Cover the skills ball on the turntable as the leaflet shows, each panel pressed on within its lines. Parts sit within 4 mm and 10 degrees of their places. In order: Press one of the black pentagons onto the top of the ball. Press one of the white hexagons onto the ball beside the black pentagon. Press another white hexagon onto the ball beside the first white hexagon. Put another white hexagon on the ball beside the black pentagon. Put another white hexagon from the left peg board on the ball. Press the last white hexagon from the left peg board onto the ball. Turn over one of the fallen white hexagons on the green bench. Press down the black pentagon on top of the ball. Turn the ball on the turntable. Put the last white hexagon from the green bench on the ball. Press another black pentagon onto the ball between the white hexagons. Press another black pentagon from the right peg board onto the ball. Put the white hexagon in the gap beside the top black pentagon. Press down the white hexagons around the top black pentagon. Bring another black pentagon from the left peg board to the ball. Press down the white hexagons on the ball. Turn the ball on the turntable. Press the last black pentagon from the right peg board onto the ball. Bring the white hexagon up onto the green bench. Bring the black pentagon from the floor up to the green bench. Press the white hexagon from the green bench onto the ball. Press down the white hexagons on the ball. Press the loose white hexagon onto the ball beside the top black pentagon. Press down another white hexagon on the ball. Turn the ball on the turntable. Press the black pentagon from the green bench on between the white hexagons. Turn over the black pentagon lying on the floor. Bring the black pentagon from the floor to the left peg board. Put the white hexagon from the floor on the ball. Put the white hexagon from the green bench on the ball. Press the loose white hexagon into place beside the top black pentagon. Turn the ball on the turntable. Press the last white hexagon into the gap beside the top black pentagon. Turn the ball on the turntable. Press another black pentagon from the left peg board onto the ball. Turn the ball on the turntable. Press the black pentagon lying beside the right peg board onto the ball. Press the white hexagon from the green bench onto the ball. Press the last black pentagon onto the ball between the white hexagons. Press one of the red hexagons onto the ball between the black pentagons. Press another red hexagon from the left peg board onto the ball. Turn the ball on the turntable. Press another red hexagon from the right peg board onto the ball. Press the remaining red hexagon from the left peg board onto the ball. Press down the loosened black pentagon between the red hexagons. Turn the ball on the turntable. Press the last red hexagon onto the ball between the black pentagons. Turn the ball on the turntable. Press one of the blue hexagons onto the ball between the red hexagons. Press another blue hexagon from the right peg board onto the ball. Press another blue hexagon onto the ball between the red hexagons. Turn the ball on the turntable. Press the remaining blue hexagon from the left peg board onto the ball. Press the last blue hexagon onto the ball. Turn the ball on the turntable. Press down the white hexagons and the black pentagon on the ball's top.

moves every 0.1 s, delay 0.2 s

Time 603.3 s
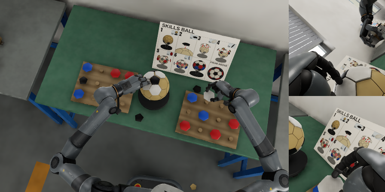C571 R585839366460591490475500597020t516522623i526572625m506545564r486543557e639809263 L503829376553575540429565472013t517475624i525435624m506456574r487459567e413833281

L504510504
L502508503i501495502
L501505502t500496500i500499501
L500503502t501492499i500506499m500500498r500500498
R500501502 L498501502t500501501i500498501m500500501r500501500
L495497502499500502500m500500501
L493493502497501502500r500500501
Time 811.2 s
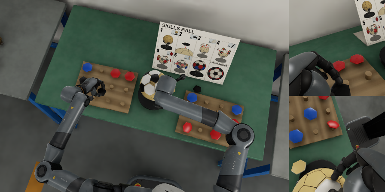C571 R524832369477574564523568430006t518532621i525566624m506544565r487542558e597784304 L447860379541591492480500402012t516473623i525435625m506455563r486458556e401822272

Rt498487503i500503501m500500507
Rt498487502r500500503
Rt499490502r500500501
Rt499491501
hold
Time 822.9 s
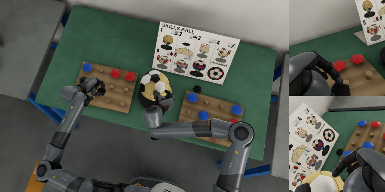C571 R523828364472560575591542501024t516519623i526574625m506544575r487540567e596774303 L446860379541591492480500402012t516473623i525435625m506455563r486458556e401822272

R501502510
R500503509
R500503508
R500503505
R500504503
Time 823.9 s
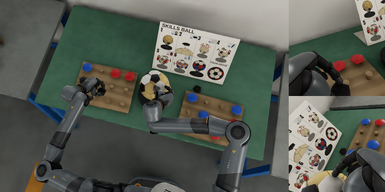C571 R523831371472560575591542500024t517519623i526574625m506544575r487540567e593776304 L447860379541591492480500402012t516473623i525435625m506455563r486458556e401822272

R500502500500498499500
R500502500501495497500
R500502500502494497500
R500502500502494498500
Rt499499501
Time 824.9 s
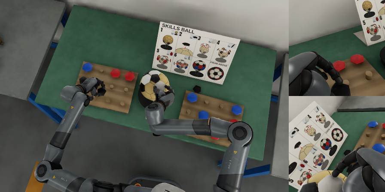C571 R523831370468559574592538509025t517518624i526574625m506544575r487540567e595776304 L447860379541591492480500402012t516473623i525435625m506455563r486458556e401822272

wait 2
R499501501499503501500t498500499
R499501501497506503500
R499501501497505505500i500499501
R500500502498503505500t500503500
R500500501499501505500t501508499i499494499m500500498r500500498
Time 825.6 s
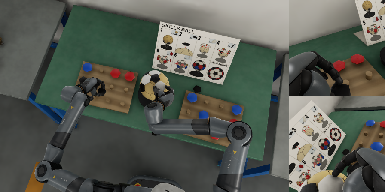C571 R523831371470560575592540505024t516518623i526575624m506544575r487540567e594776304 L447860379541591492480500402012t516473623i525435625m506455563r486458556e401822272

R500501501500500504500t502513499i499489498m500500497r500500497
Rt501507499i499492498
R499501501500499501500i499495500m500500497r500500497
Rt501503500i500497500m500500497r500500497
Rt501502500i500498500m500500497
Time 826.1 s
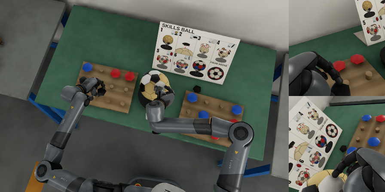C571 R523831371468558575588547501020t516522623i526572624m506544572r487540564e596777304 L447860379541591492480500402012t516473623i525435625m506455563r486458556e401822272

R499501501t501501500i500499500m500500498r500500498
R499500501t501500500i500499500m500499500r500500501
R500499500500500500500t501497500i500502500m500500504r500500503
R500498499500501497500t500495500i500503500m500500506r500500506
R499498499500502494500t500495500i500503500
R499498499
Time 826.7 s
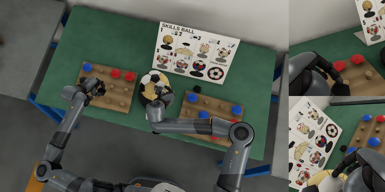C571 R524831371468558575589546502021t517521623i526573625m506543571r487540563e597777303 L447860379541591492480500402012t516473623i525435625m506455563r486458556e401822272

hold
hold
Rt500501500
Rt501506500i500496500m500500499r500500499
R500501500t500501500i500499500m500500501r500499500
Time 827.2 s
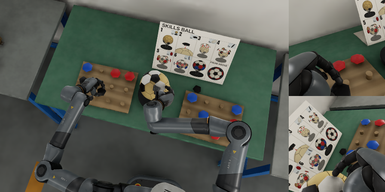C571 R523830370472560575591542500026t517517623i526576625m506544575r487541567e594776304 L446860379541591492480500402012t516473623i525435625m506455563r486458556e401822272

Rt500504500i500497500m500500499r500500499
R500500500t500498500i500501500m500500501r500500501
hold
Rt500498500
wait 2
R500501501r500500499
R499502501
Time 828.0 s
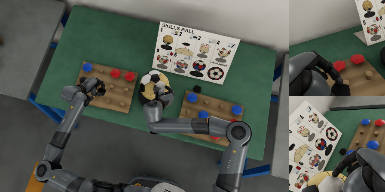C571 R523830370472560575591542500024t517519623i526574625m506544575r487540567e594776304 L446860379541591492480500402012t516473623i525435625m506455563r486458556e401822272

R499503501
hold
R500502500
Rt500503500i500498500
Rt500504500i500496500
Rt500501500i500500501
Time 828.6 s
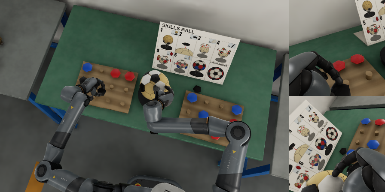C571 R523831371472560575591542500023t517519624i526573625m506544575r487540566e594776304 L447860379541591492480500402012t516473623i525435625m506455563r486458556e401822272

Rt500508499i500494499m500500498r500500499
R499501501t501515497i499486497m500500497r500500497
Rt501520496i499481495
R499501501499500500500m500500497r500500497
Rm500500497r500500497
Rm500500497
Rm500500497r500500497
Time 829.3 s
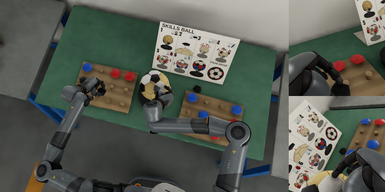C571 R523831371472560575591542500020t517522623i526572625m506544572r487540563e593776304 L447860379541591492480500402012t516473623i525435625m506455563r486458556e401822272

Rt501517496i499483495m500500497r500500497
R499502501500500499500t501516497i499484496m500500497
R499501500t501515497m500500497r500501498
Rm500500497r500501498
Rt501514497i499485497
R500501500t501513497i499486497m500501498r500501499
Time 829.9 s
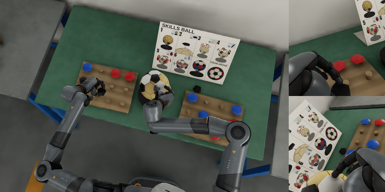C571 R523831371472560575591542500019t517522624i526572625m506544566r487541558e593776304 L447860379541591492480500402012t516473623i525435625m506455563r486458556e401822272

Rt501512497i499487497
Rt501511498i499489497r500501499
Rt501508498i500491498
hold
R500500500e498497500
Rt501511498i499489497e498497500
Rt501512498
Rt501511498
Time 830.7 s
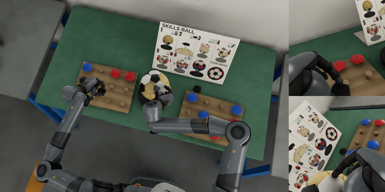C571 R523831371472560575591542500020t517522623i526572625m506545564r486543556e593776304 L447860379541591492480500402012t516473623i525435625m506455563r486458556e401822272

Rt501507499i500493499
hold
hold
hold
hold
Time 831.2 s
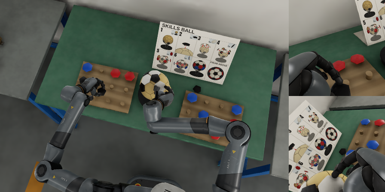C571 R523831371473560575591542500020t517522623i526572625m506545564r486543556e593776304 L447860379541591492480500402012t516473623i525435625m506455563r486458556e401822272

R500499500t501506499i500494499r500500501
Ri500495499m500500501
Rt501505499
Rm500500502r500500501
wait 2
R501499499
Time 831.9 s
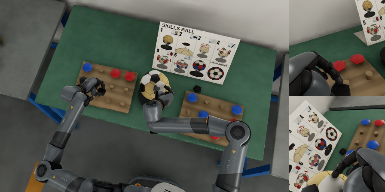C571 R523831371472560575591542500020t517522623i526572625m506545565r486543557e593775304 L447860379541591492480500402012t516473623i525435625m506455563r486458556e401822272

hold
Rt501506499i500494498m500500499
hold
Rt501507499
Ri500493499m500500499r500500499
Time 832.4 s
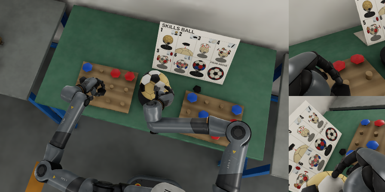C571 R523831370472560575591542500020t517521623i526572625m506545565r486543558e593775304 L447860379541591492480500402012t516473623i525435625m506455563r486458556e401822272

Rt501508499
hold
Rm500500499
hold
hold
R500499499
hold
R501499500
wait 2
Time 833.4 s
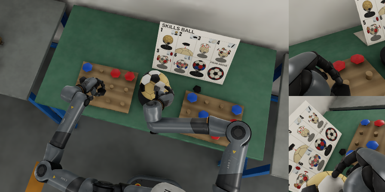C571 R524830370473560575591542500020t516522623i526572625m506545563r486543557e593775304 L446860379541591492480500402012t516473623i525435625m506455563r486458556e401822272

hold
hold
R500499499
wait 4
R500499500
hold
hold
hold
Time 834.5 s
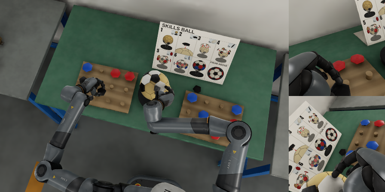C571 R524830370472560575591542500020t516522623i526572625m506545563r486543557e594775304 L447860379541591492480500402012t516473623i525435625m506455563r486458556e401822272

R501498499
R502496498
R504493496500501500500
R506491495499503501500
R507490494498507502500
R509489493497511502500
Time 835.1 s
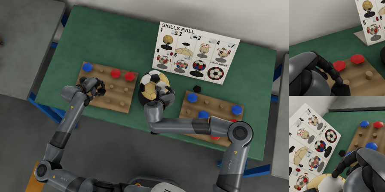C571 R525828369473560575591542499020t516522623i526572625m506545563r486543557e595774303 L447860379541591492480500402012t516473623i525435625m506455563r486458556e401822272

R510490494497516503500
R511492495496521504500e491490500
R512493495495524505500i499491498e489485499
R514493495494525506500i499492499e489483498
R516494496494525506500t501509498i499491498e489481497
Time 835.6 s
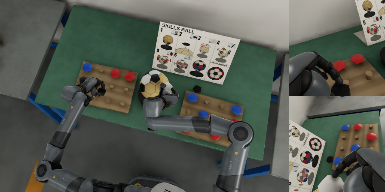C571 R531823366491564577584546471020t516522623i526572625m506545563r486543557e593771303 L447860379541591492480500402012t516473623i525435625m506455563r486458556e401822272

R518495496494526505500t501511498i499489498e490481496
R519497496494526505500i499489497e492486497
R519498497494525505500t502512498i499488497e494488496
R520498498494525506500t502510498i499490497e498494498
R522499497494526506500t502511498e503500499
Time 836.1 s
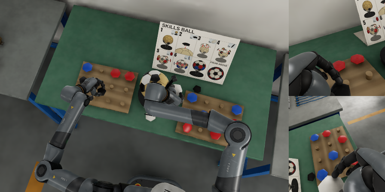C571 R542821363520572566554548431020t516522623i526571625m506545563r486543557e588762301 L446860379541591492480500402012t516473623i525435625m506455563r486458556e401822272

R523501497494526505500t502506499i500494499e501497498
R523502498494526505500t502505499i500495499m500500501e501497498
R523502499494525506500t502506499i500494499r500500501e505502500
R524503499494525506500e509507501
R524504499494526505500t501507499e509508500
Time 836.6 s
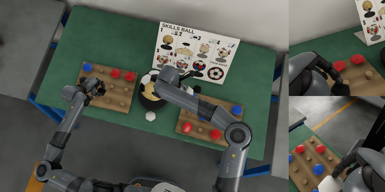C571 R554821361539582543508543410020t516522623i526572625m506545564r486543557e588759300 L447860379541591492480500402012t516473623i525435625m506455563r486458556e401822272

R524506498494526505500i500493499r500500499
R524506498494525505500
R523506498495525506500m500500499
R522507498495526506500
R522509498494526505500t501506499i500494499e512509498
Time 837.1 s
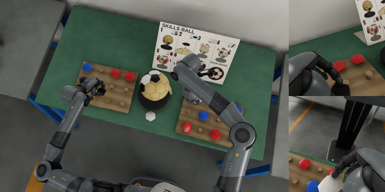C571 R567824359544589512460531414020t516522623i526572625m506545564r486543557e594764301 L446860379541591492480500402012t516473623i525435625m506455563r486458556e401822272

R521510498494525505500m500500501e512509498
R520509499495525506500r500500501e515510497
R519510498495525506500t501505499i500495499e518512495
R519510497495526505500m500500501
R517511497494526505500r500500501
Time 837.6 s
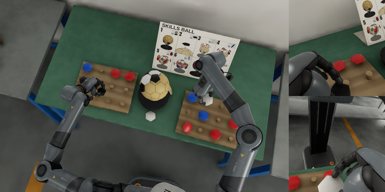C571 R578829357533593483421517441020t516522623i526572625m506545564r486542557e601770300 L446860379541591492480500402012t516473623i525435625m506455563r486458556e401822272

R515511497494525506500
R512511496495523505500t501506499
R510511496496521505500
R507510496497517504500
R506510496497513503500
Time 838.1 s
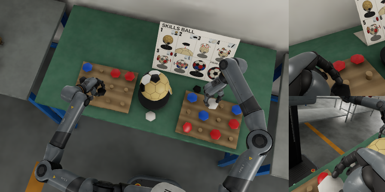C571 R585835355511592463402505483020t516522623i526572625m506545565r487543558e612775295 L447860379541591492480500402012t516473623i525435625m506455563r486458556e401822272

R503509496498509502500
R501508496499505501500
hold
hold
hold
